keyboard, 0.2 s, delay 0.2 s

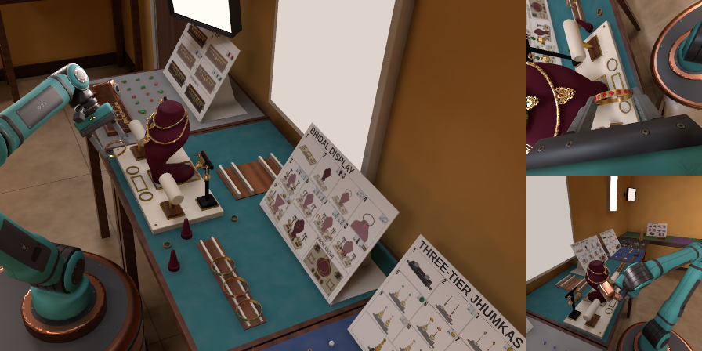R -379 977 1392, 54 81 -24, -83 46 -32, 63. Camera 1125, 4 60 80, 100 -6 0

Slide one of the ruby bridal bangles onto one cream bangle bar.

> d28 f12 w32 k2 l2 x10
